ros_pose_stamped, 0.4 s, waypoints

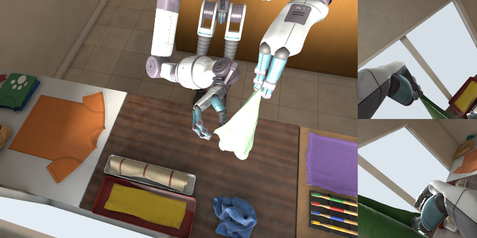R 790 111 1103, 87 48 -15, 48 -88 1, 28, tips 21 33 153, 30 82 154, 6 83 154. L 790 193 1401, 38 -3 -92, -89 25 -38, 0, tips 15 -57 150, 30 -55 152, 7 -67 157. Base. Camera 1101 118 1812, -42 -17 -89, -26 96 -7
right_pose: {position: {x: 0.7895, y: 0.1113, z: 1.1032}, orientation: {x: -0.734, y: -0.191, z: -0.632, w: 0.160}}
right_gripper: {position: 0.0284}
right_thumb: {thumb_x: 0.0214, thumb_y: 0.0335, thumb_z: 0.1527}
right_index: {index_x: 0.0301, index_y: 0.0820, index_z: 0.1542}
right_middle: {middle_x: 0.0056, middle_y: 0.0825, middle_z: 0.1544}
left_pose: {position: {x: 0.7900, y: 0.1930, z: 1.4007}, orientation: {x: -0.597, y: 0.778, z: -0.132, w: 0.145}}
left_gripper: {position: 0.0000}
left_thumb: {thumb_x: 0.0146, thumb_y: -0.0570, thumb_z: 0.1504}
left_index: {index_x: 0.0298, index_y: -0.0552, index_z: 0.1523}
left_middle: {middle_x: 0.0070, middle_y: -0.0666, middle_z: 0.1574}
base: {forward: 0.0000, left: 0.0000, turn_left: 0.000}

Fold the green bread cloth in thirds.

right_pose: {position: {x: 0.7936, y: 0.1150, z: 1.1017}, orientation: {x: -0.702, y: -0.286, z: -0.603, w: 0.247}}
right_gripper: {position: 0.0289}
right_thumb: {thumb_x: 0.0208, thumb_y: 0.0332, thumb_z: 0.1522}
right_index: {index_x: 0.0301, index_y: 0.0821, index_z: 0.1542}
right_middle: {middle_x: 0.0056, middle_y: 0.0826, middle_z: 0.1543}
left_pose: {position: {x: 0.7900, y: 0.1921, z: 1.4008}, orientation: {x: -0.597, y: 0.778, z: -0.131, w: 0.145}}
left_gripper: {position: 0.0002}
left_thumb: {thumb_x: 0.0242, thumb_y: -0.0796, thumb_z: 0.1406}
left_index: {index_x: 0.0281, index_y: -0.0409, index_z: 0.1453}
left_middle: {middle_x: 0.0067, middle_y: -0.0511, middle_z: 0.1490}
